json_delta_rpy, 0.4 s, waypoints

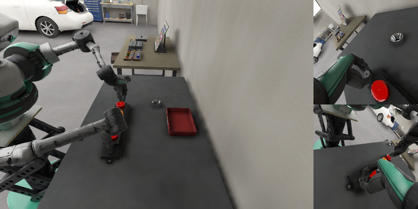R 530 -173 87, 1 0 -100, -50 87 0, 17, tips 16 30 124, 24 62 125, 6 62 125, -10 43 56, -22 42 51. L 530 171 86, 0 0 -100, -29 -96 0, 17, tips 13 -31 124, 24 -63 125, 6 -63 125, -10 -42 56, -22 -42 51. Base. Camera 690 -605 596, 5 81 -58, 100 -2 5

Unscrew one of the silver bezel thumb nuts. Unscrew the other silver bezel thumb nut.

{"right": {"position": {"x": 0.2, "y": 0.9, "z": -0.1}, "rotation": {"roll": -0.1, "pitch": 0.0, "yaw": -35.9}, "grip": 0.23, "thumb": {"thumb_x": -0.2, "thumb_y": -2.6, "thumb_z": 0.1}, "index": {"index_x": 0.2, "index_y": 2.4, "index_z": 0.1}, "middle": {"middle_x": 0.0, "middle_y": 4.1, "middle_z": 0.1}, "ring": {"ring_x": 0.0, "ring_y": -0.9, "ring_z": 1.1}, "little": {"little_x": -0.1, "little_y": 0.0, "little_z": 1.1}}, "left": {"position": {"x": -0.2, "y": 1.3, "z": 0.5}, "rotation": {"roll": -0.1, "pitch": 0.4, "yaw": -35.8}, "grip": 0.24, "thumb": {"thumb_x": 1.2, "thumb_y": 3.1, "thumb_z": -0.6}, "index": {"index_x": 0.0, "index_y": -3.4, "index_z": 0.0}, "middle": {"middle_x": -0.6, "middle_y": -3.7, "middle_z": -0.8}, "ring": {"ring_x": 0.5, "ring_y": 1.2, "ring_z": 1.1}, "little": {"little_x": 0.4, "little_y": 0.0, "little_z": -0.1}}, "base": {"forward": 0.2, "left": 0.7, "turn_left": 0.0}}
